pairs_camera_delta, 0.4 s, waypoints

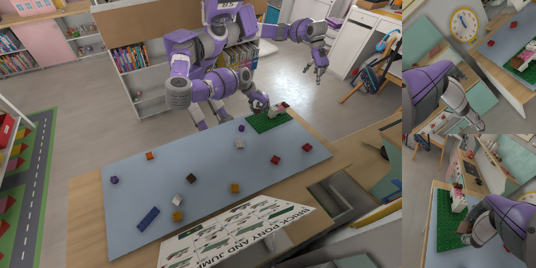R 280 -123 928, 6 64 77, 99 7 -13, 26, tips 15 27 124, 24 67 125, 7 68 125, -10 42 56. L 582 -302 978, 6 64 77, -26 -73 63, 71, tips 15 12 123, 15 -104 124, 6 -44 74, -10 -41 66. Base. Camera 753, -5 -64 -77

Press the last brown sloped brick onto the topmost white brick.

R: position x=+48 y=-21 z=-4 rotation rx=+1.7 ry=+16.6 rz=+20.1 grip=-14 thumb thumb_x=+3 thumb_y=+30 thumb_z=-12 index index_x=-2 index_y=-16 index_z=-5 middle middle_x=-1 middle_y=-14 middle_z=-6 ring ring_x=+0 ring_y=+0 ring_z=+0 | L: position x=+0 y=+0 z=+0 rotation rx=-0.1 ry=+0.0 rz=+0.0 grip=+1 thumb thumb_x=+0 thumb_y=+0 thumb_z=+0 index index_x=+0 index_y=-2 index_z=+0 middle middle_x=+0 middle_y=+0 middle_z=+0 ring ring_x=+0 ring_y=+0 ring_z=+0 | base forward=+0 left=+0 turn_left=+0.0
